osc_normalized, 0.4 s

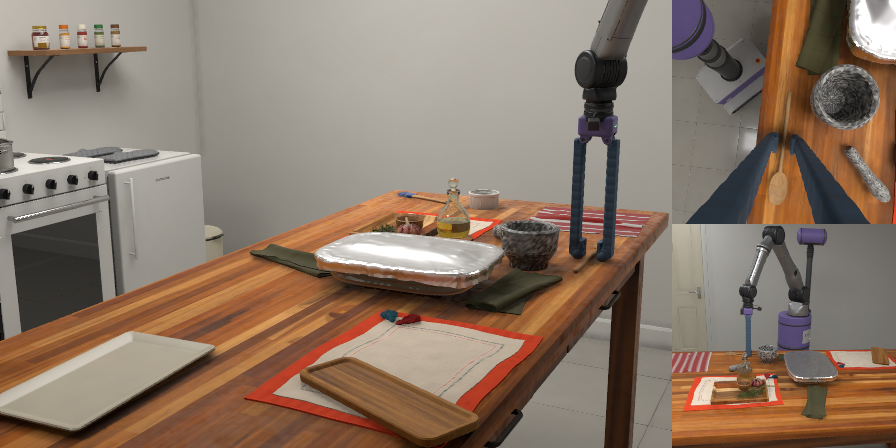R 64 -630 25, 0 0 -100, 70 -71 0, 30. Camera 1117 1059 532, -25 -94 -22, -97 26 -2

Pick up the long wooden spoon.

[0.003, 0.002, -0.005, 0.000, 0.000, 0.000, 0.79]
